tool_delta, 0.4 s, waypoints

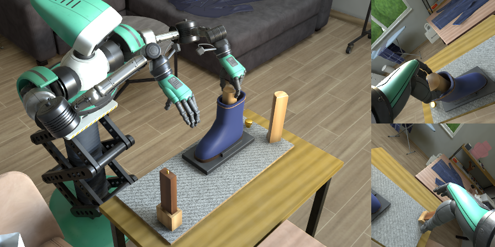R -12 863 1119, 0 100 0, 80 0 -59, 96, tips 15 -12 123, 21 106 124, 4 106 125, -13 107 122, -28 104 102. L 167 962 1381, -4 100 -4, -71 0 71, 29, tips 14 -17 124, 14 -77 125, 6 -45 62, -10 -43 56, -22 -42 51. Camera 1239, 0 63 78, 100 0 0

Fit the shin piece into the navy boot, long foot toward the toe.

R500500500500500500500 L516501507500500500485t504458484i508546481m500500500r500501500l500500500
